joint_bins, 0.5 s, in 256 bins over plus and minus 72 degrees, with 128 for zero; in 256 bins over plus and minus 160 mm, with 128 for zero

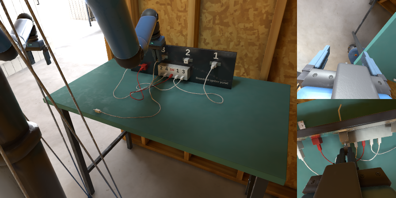R joints 2 22 85 -4 -92 15, 620 -253 136, 25 -9 -97, -31 -95 0, 11. L joints 22 27 78 0 -104 -22, 557 407 132, 0 0 -100, 0 -100 0, 94. Torso joints 804. Base. Camera -411 -448 546, 82 21 -53, 21 -98 -7

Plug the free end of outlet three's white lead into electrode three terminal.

129 134 118 128 133 127 0 128 129 126 128 129 128 255 128 128 128 128
